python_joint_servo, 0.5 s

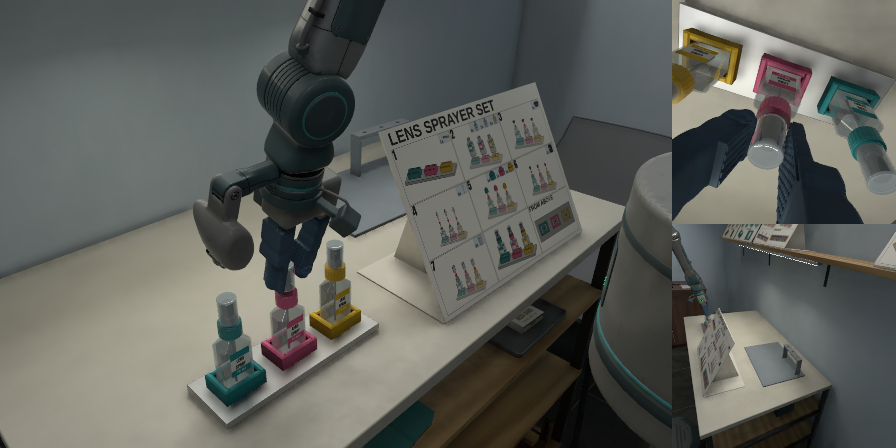R joints -44 45 111 -36 17 78, 459 351 141, 25 0 -97, 0 100 0, 22. Torso joints 321. Base. Camera 2 714 532, 61 -63 -48, -72 -70 -1
arm.servo_j([-0.763, 0.782, 1.933, -0.632, 0.297, 1.358])
arm.gripper.move(0.022)
torso.move(0.321)
base.move(0.000, 0.000, 0.000)

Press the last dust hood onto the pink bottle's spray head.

arm.servo_j([-0.760, 0.797, 1.931, -0.648, 0.279, 1.374])
arm.gripper.move(0.013)
